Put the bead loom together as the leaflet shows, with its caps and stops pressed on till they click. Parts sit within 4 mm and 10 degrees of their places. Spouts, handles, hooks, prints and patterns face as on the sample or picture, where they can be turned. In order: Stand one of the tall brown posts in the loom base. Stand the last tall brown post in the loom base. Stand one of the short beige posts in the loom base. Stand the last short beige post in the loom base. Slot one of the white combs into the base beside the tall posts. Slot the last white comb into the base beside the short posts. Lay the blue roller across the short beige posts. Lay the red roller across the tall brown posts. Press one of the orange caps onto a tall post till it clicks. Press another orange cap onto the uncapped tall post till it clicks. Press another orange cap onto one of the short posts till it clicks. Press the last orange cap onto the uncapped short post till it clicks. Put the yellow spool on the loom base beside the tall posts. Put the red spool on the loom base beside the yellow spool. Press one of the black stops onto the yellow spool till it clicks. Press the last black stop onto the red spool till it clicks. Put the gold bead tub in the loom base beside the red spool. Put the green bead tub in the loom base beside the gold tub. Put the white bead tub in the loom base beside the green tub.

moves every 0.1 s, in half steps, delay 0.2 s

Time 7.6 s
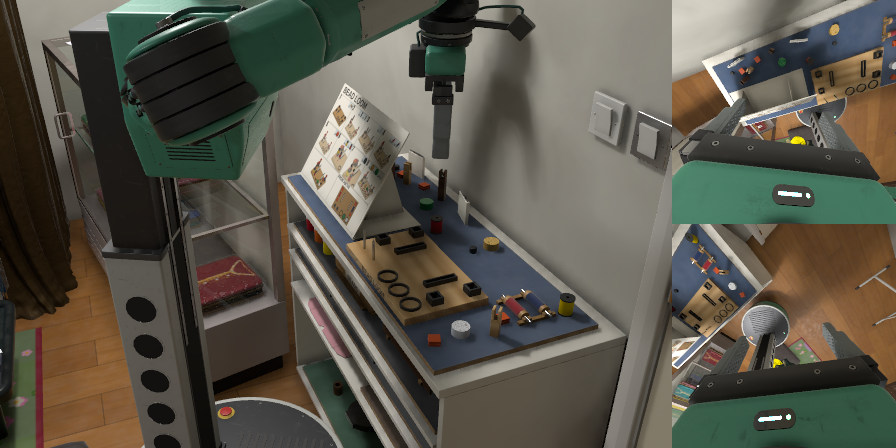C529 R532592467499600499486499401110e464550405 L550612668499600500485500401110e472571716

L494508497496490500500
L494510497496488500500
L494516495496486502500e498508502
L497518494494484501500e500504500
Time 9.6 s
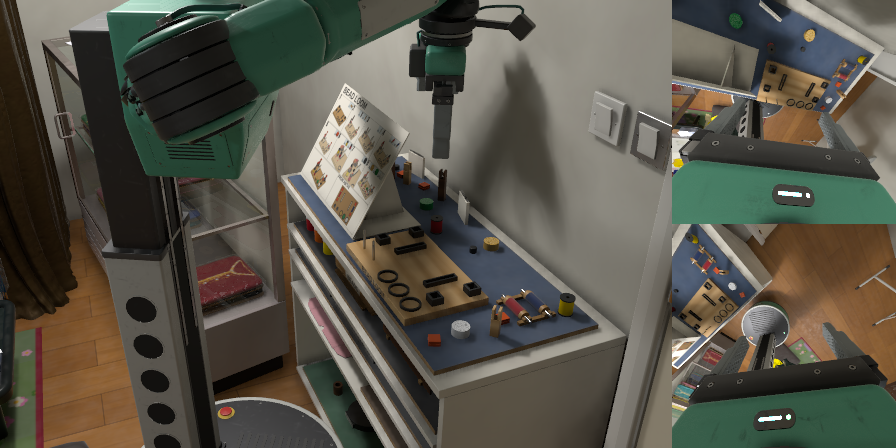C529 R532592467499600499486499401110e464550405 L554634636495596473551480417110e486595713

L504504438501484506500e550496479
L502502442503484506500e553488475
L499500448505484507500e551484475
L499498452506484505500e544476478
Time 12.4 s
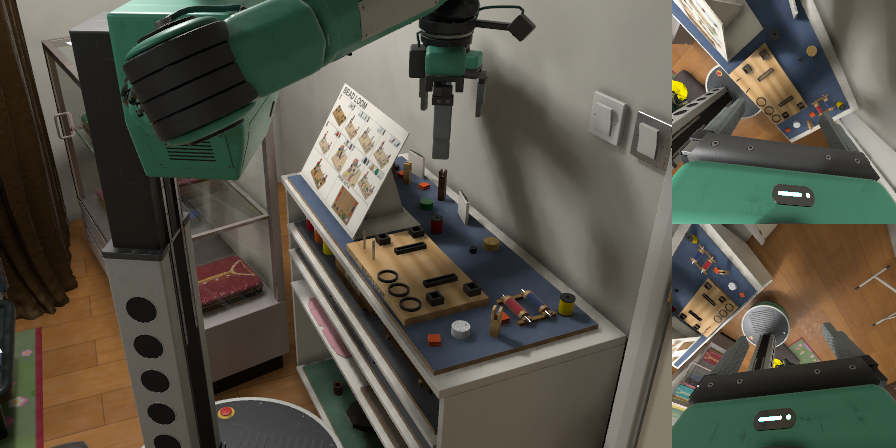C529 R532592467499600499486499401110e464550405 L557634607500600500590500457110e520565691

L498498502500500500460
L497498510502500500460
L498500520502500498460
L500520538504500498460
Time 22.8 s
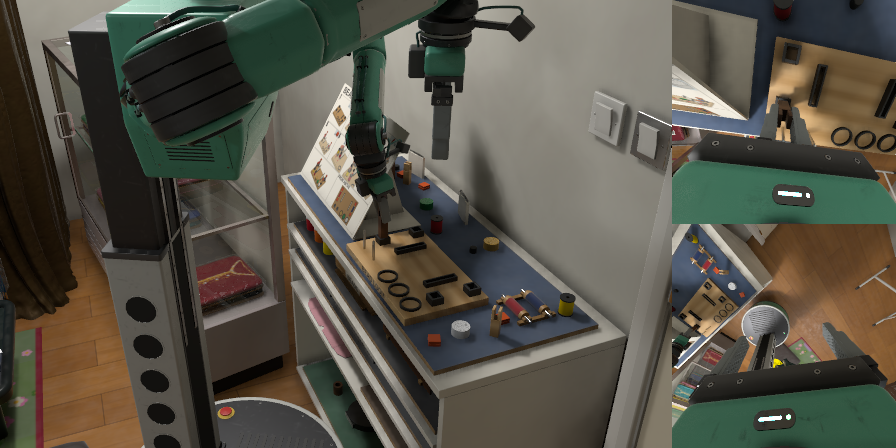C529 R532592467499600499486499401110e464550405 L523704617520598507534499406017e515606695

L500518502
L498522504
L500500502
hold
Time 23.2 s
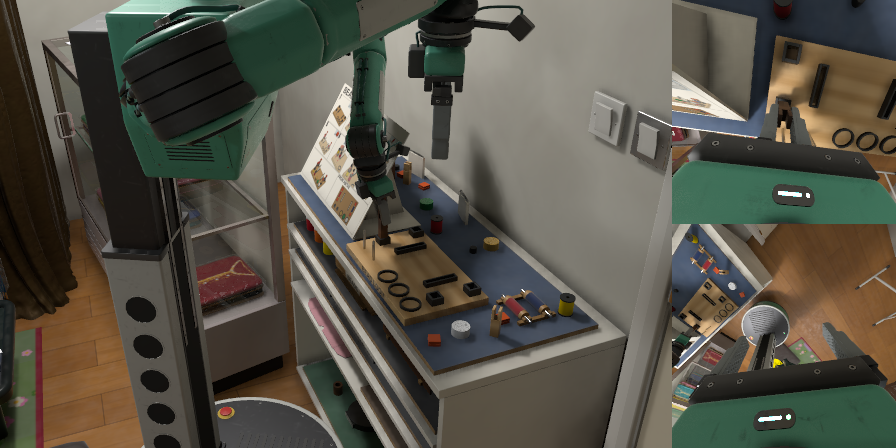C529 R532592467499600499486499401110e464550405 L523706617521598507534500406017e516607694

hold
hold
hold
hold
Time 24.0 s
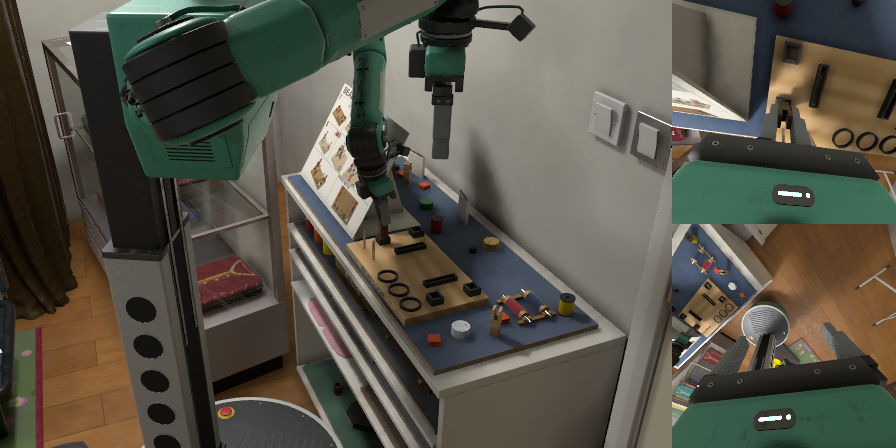C529 R532592467499600499486499401110e464550405 L523706617520598507534499406023e515607695

L498494500
L498476500
L498460500
L498452500
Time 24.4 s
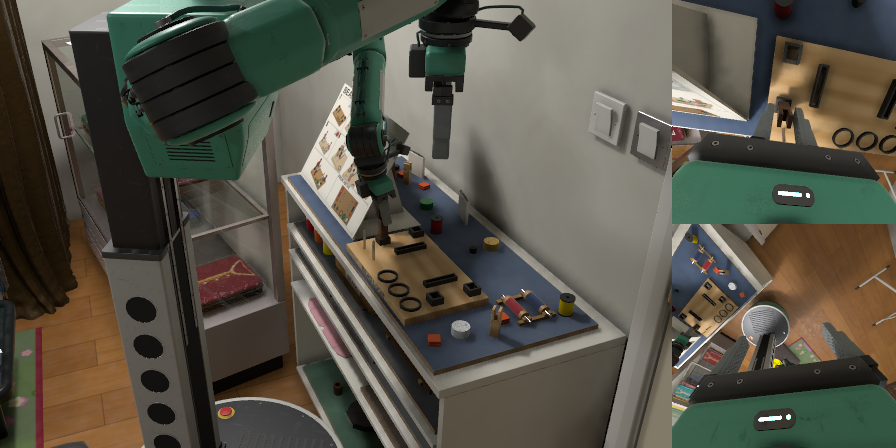C529 R532592467499600499486499401110e464550405 L523705617520598507534499406028e515607695

L504452500500500500506e497474508
L516458498500498502500e504472504
L537462496497498506500e506470501
L563460496495496510500
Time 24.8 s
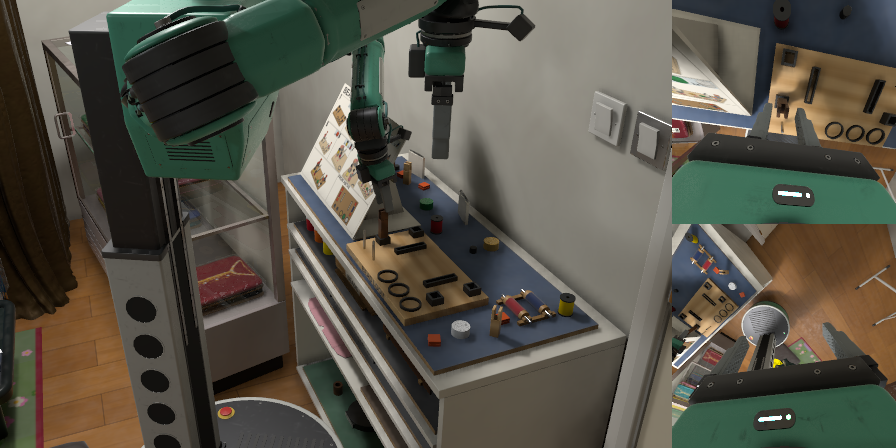C529 R532592467499600499486499401110e464550405 L524695617520598507534499406034e513602697

L581456498493494513500
L586454505490490517500
L579456514488488519500
L560462528486488519500
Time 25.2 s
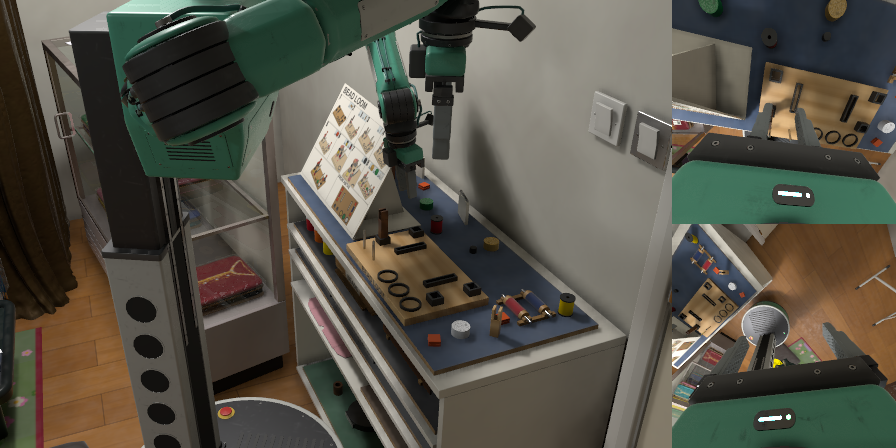C529 R532592467499600499486499401110e464550405 L539686616511599503538499408034e514595698

L538466544488488519500e476474520
L518474564490486519500
L504480581490486517500
L490488596490488515500
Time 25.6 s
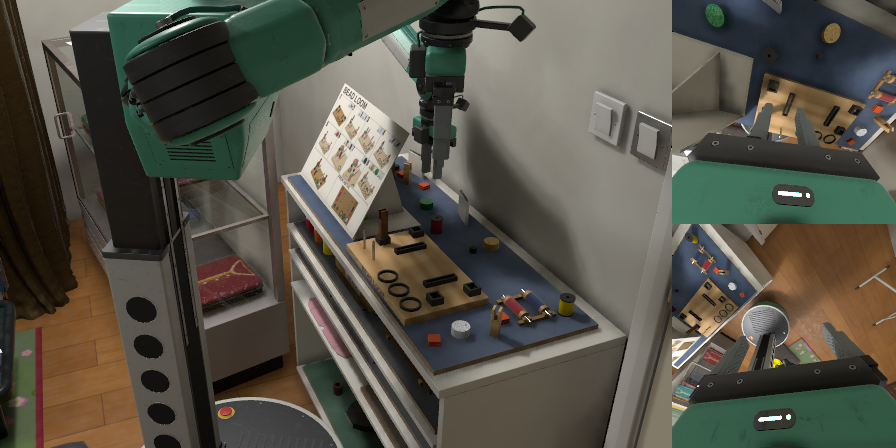C529 R532592467499600499486499401110e464550405 L551678624496600495547497412034e510589701

L480496602491490511500
L474504604493492509500
L472508604495492510500
L472510602495492508500
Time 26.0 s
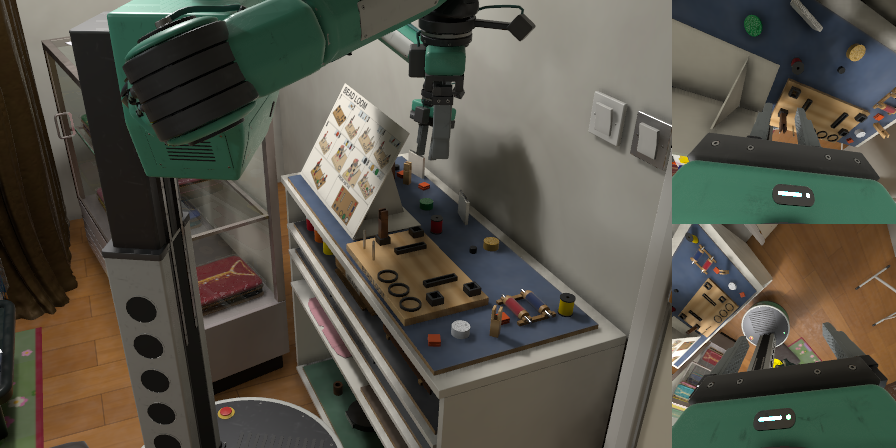C529 R532592467499600499486499401110e464550405 L549676645486598486555496417034e495587710

L472514602495492508500
L472518602495492508500
L472518600497492508500
L472520602497492508500
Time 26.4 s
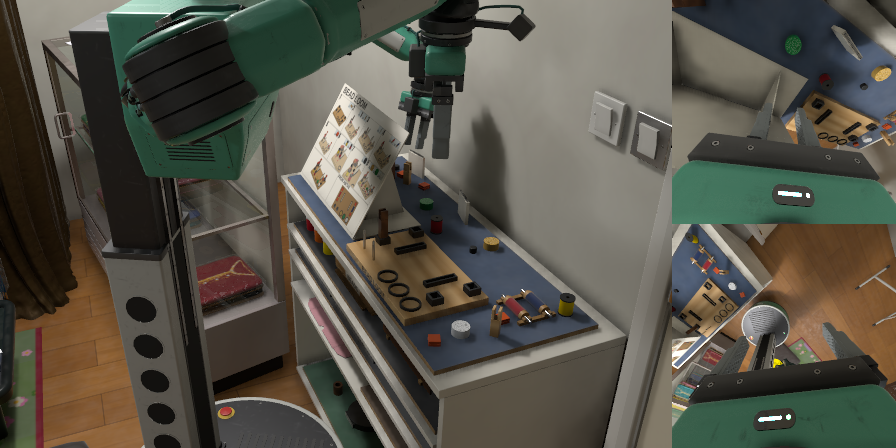C529 R532592467499600499486499401110e464550405 L543679668481596481560496420034e479587716

L474522600497492508500
L474526598497492508500
L476528596497492508500
L477532594497492508500
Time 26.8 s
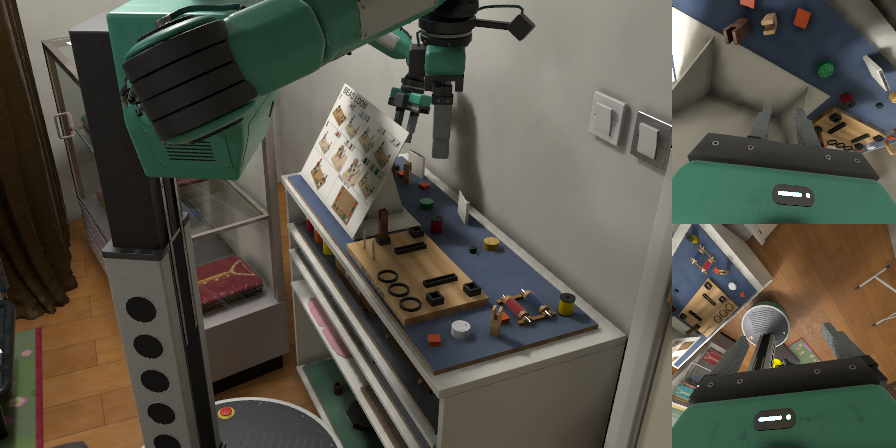C529 R532592467499600499486499401110e464550405 L538684690476594476566498425034e471586717

L478532584497492508500
L484530563497494506500
L490526537
L494522518502498500500
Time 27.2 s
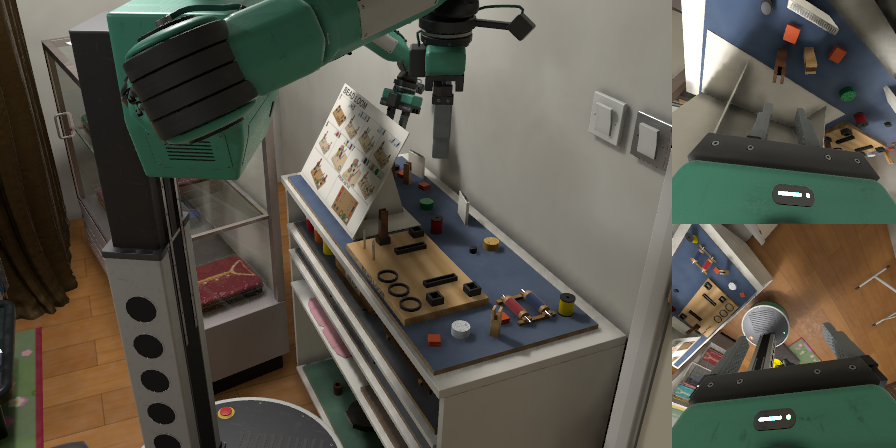C529 R532592468499600499486499401110e464550405 L533692710472592472570499429034e472587717

L496520504
L498512498
hold
hold
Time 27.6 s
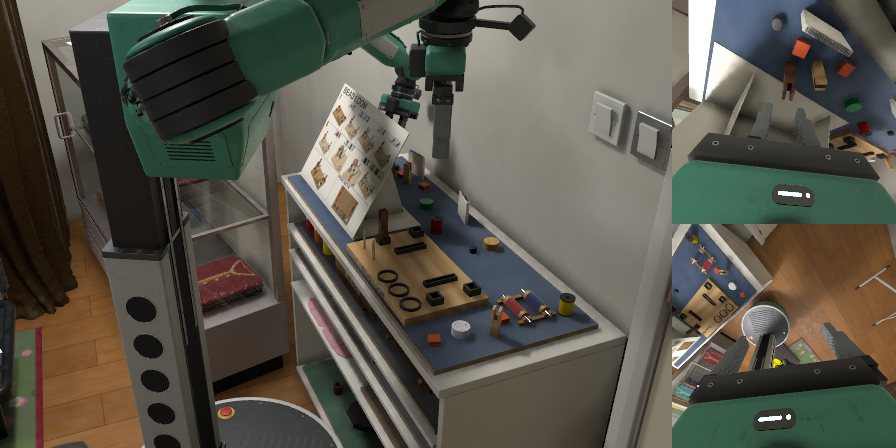C529 R532592467499600499486499401110e464550405 L533697714472592471571500430034e475588716

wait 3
L498496498
hold
L498496498
hold
hold
L496512496500502500500
L499528494498502502500
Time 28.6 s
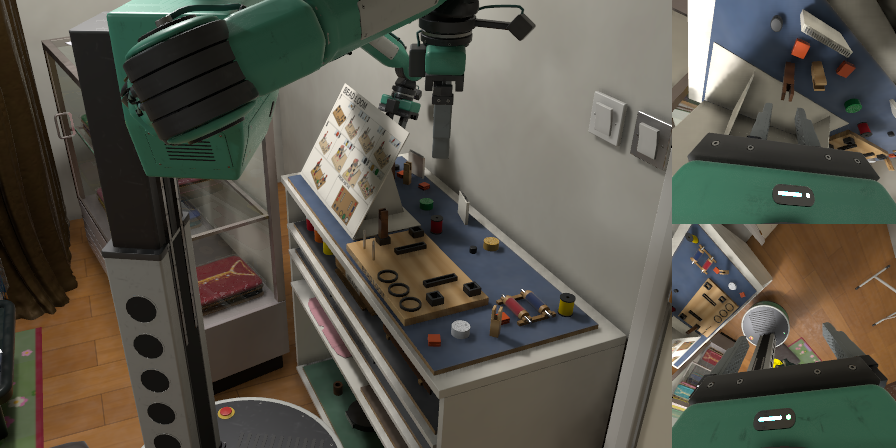C529 R532592467499600499486499401110e464550405 L533697714472592472571500430034e476589716

L501540494
L500546496
L498540498
L496530500
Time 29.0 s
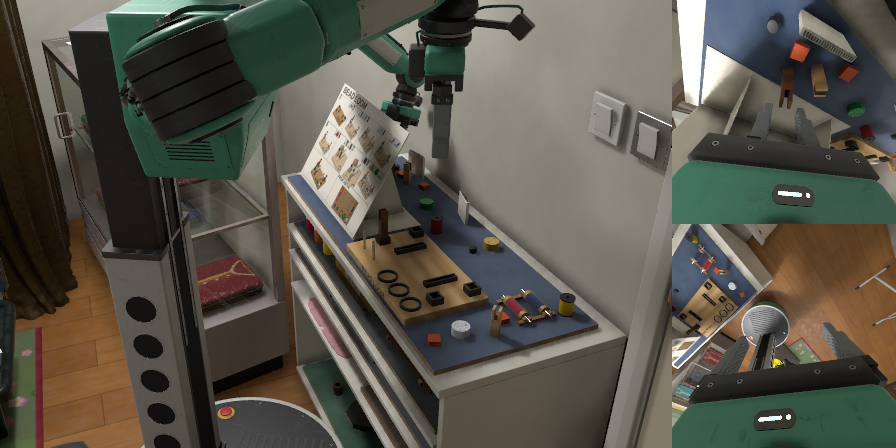C529 R532592467499600499486499401110e464550405 L533703713471591471570500429034e480591715

L496514498
hold
hold
L498496500502502500475
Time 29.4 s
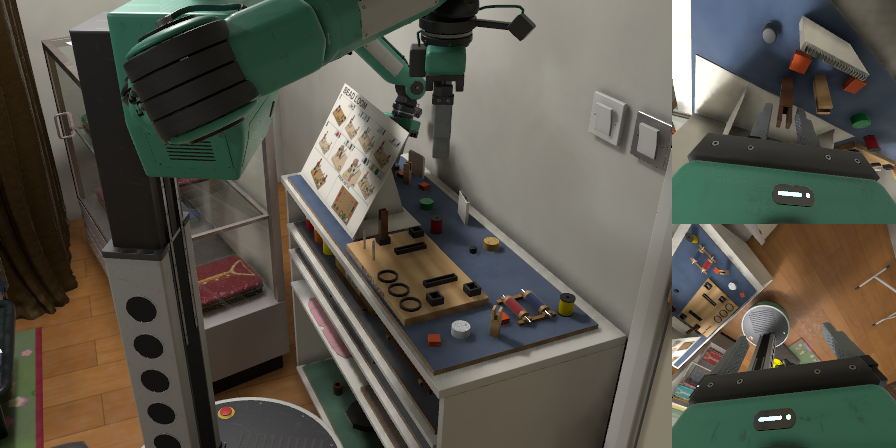C529 R532592468499600499486499401110e464550405 L533710713471591471570500429034e484594714

hold
L498498498500500500500
hold
hold
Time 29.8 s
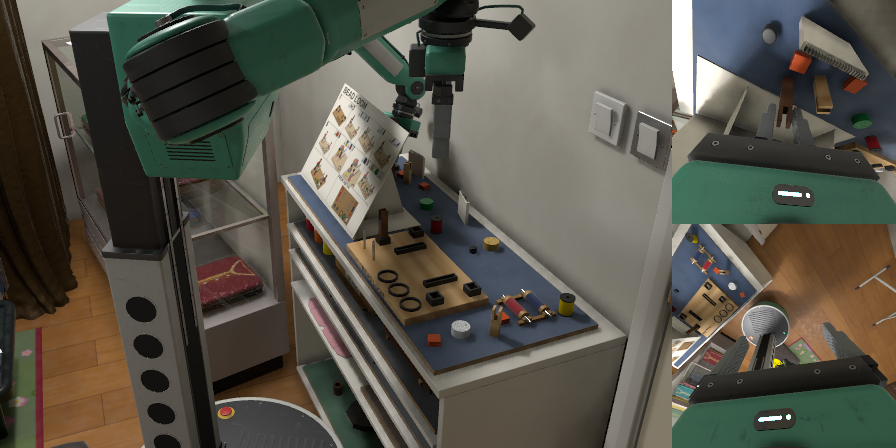C529 R532592467499600499486499401110e464550405 L533710713470591472570500428018e484594714

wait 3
L498500498
hold
hold
L498486496
L499474490
L499466470498504498500
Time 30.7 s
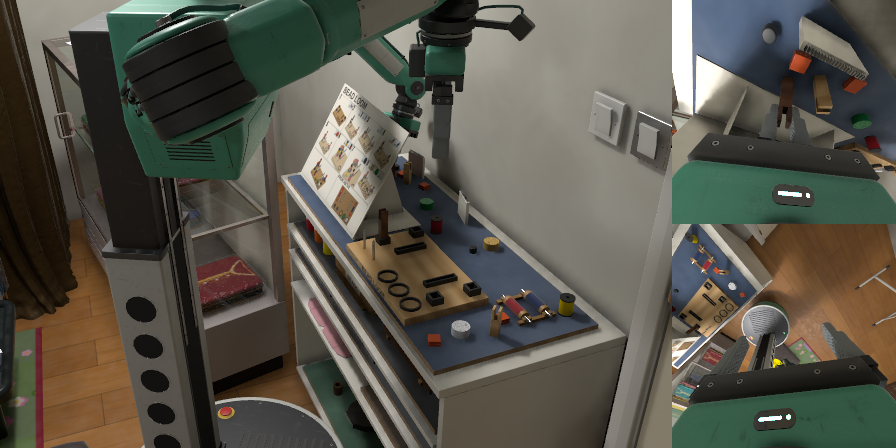C529 R532592467499600499486499401110e464550405 L533710713470591472570500429017e484594714

L501462446498508498500
L506458422498512498500
L510460404496514500500
L514464399496514500500
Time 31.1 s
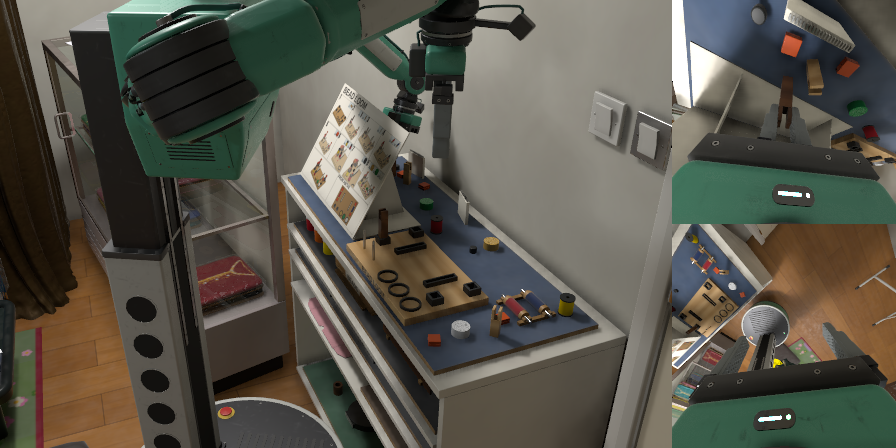C529 R532592468499600499486499401110e464550405 L533704706471591472568499427017e480591715

L518468397498516498500
L524474396498518498500
L528478398498518500500e550506485
L534484399498516500500e562506478
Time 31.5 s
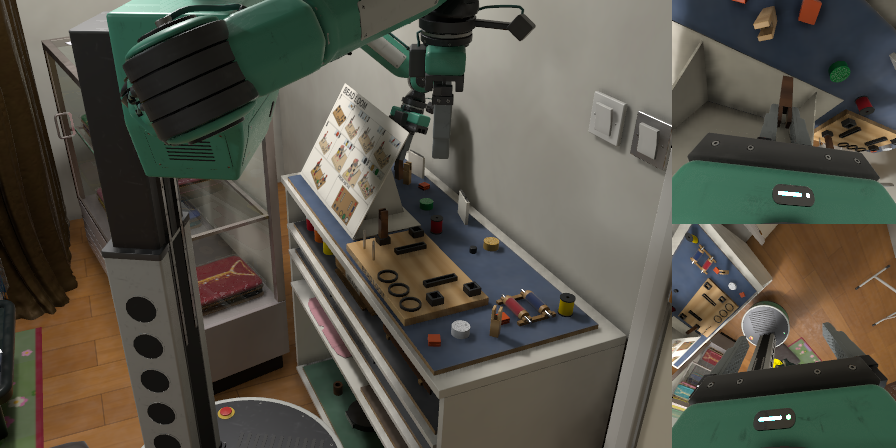C529 R532592467499600499486499401110e464550405 L537696685469591474559497419017e480590715

L536490399498516500500e573510471
L534500401500518500500
L532506399502516498500
L518508397502514500500
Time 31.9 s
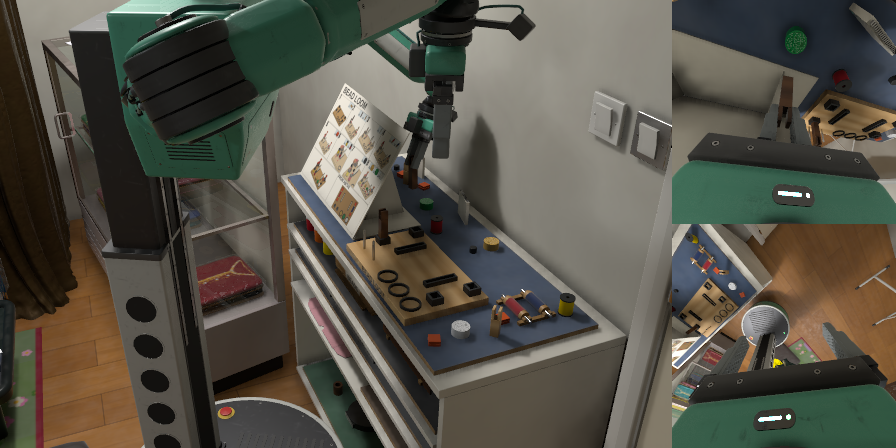C529 R532592467499600499486499401110e464550405 L544693662465591477547496412017e493592711

L502504400502512500500
L483492406502508500500
L470484415502504500500
L469488433e528502479
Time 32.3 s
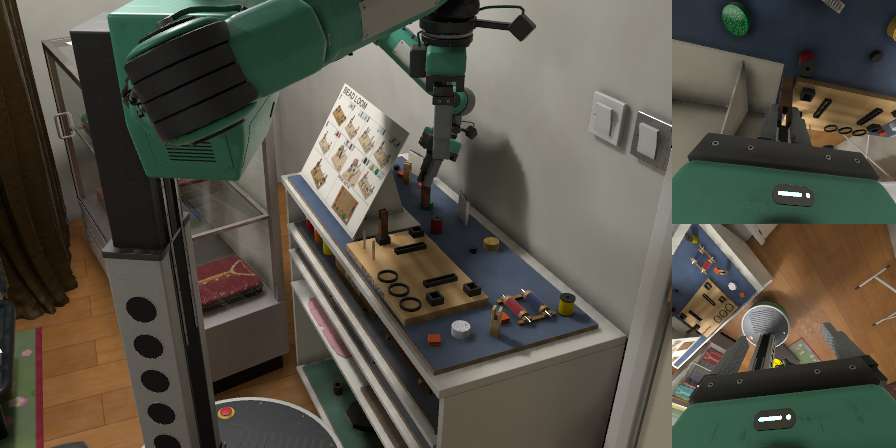C529 R532592467499600499486499401110e464550405 L549694643463591483538498408017e508596702

L472496455500502500500e522498484
L482510476
L493522491
L496526500
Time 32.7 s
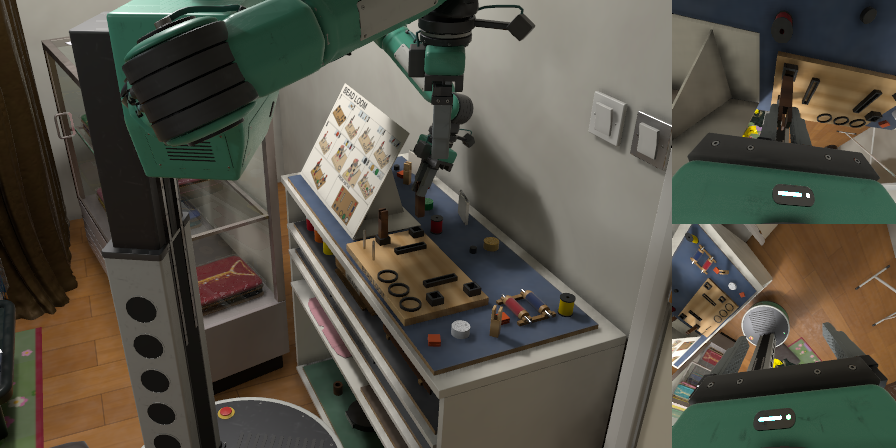C529 R532592467499600499486499401110e464550405 L542693625463592486535499406017e514596698

L498522502
L498514500
hold
hold
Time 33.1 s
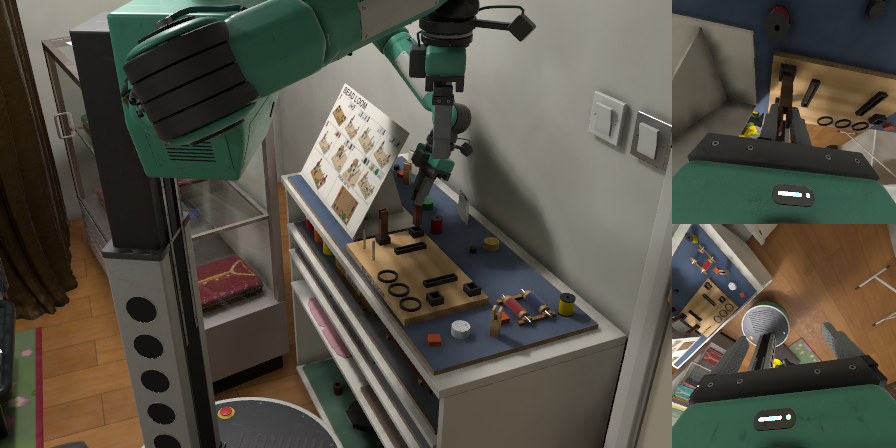C529 R532592467499600499486499401110e464550405 L542698624462591485535499406017e515599697

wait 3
L498498502
hold
L498498502
hold
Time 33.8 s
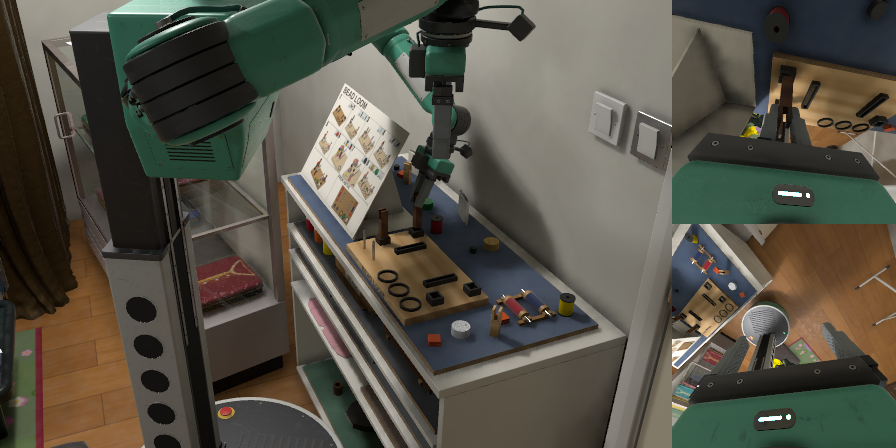C529 R532592467499600499486499401110e464550405 L542699624462591485535499406017e515599696

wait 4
L498500500
L496502498502500502500
L496506498
L498508498502500500500
L498508500
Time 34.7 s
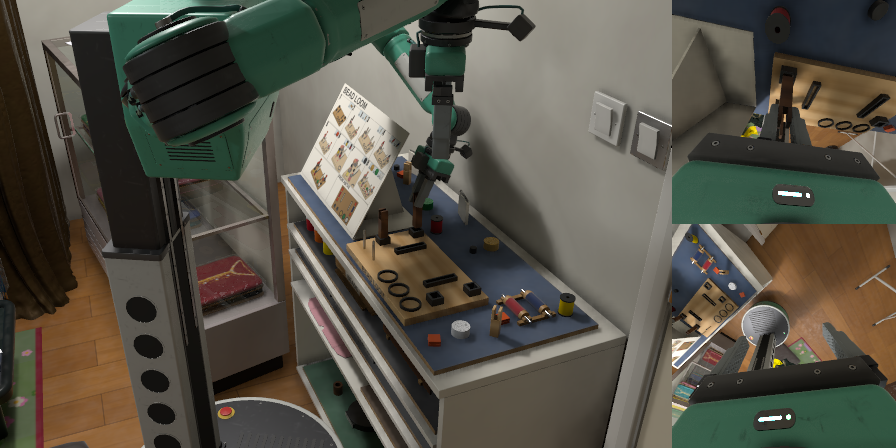C529 R532592467499600499486499401110e464550405 L541699624462591486535500406017e516599696

L498508500
L498508500
L498510502
L498512502
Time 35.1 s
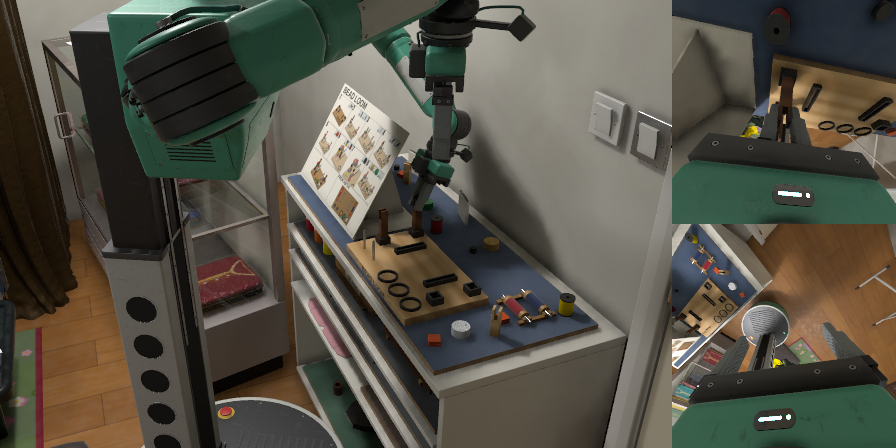C529 R532592467499600499486499401110e464550405 L541701624461591487535501406017e516600695

L498514500
L498516500
L498516502
L498518502
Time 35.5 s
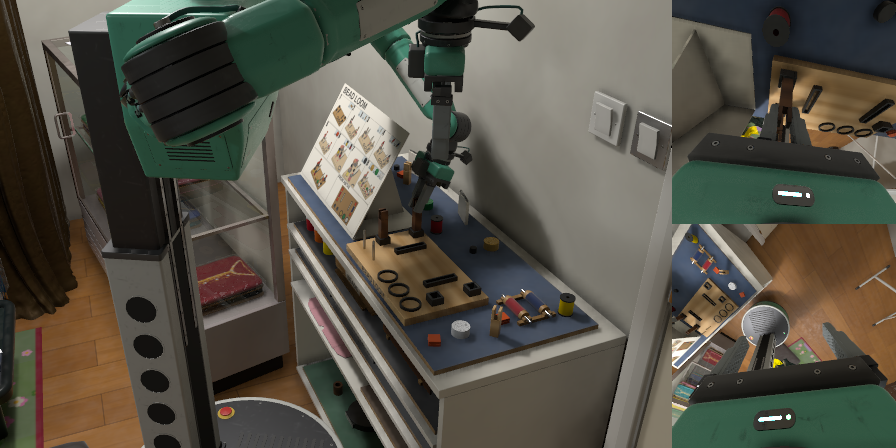C529 R532592467499600499486499401110e464550405 L541702624461591487535501406017e517601695

L498518502
L498518502
L498518502
L498520502
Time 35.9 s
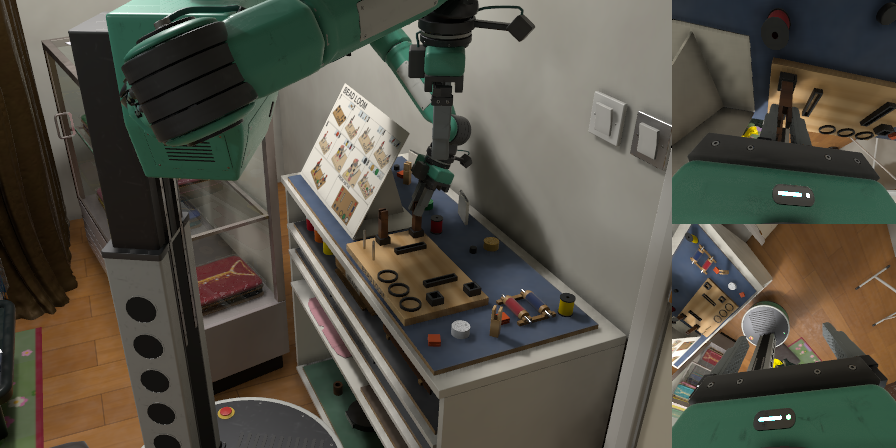C529 R532592467499600499486499401110e464550405 L541705624461591487535501406017e517602694

L500500502500500500500
hold
hold
hold
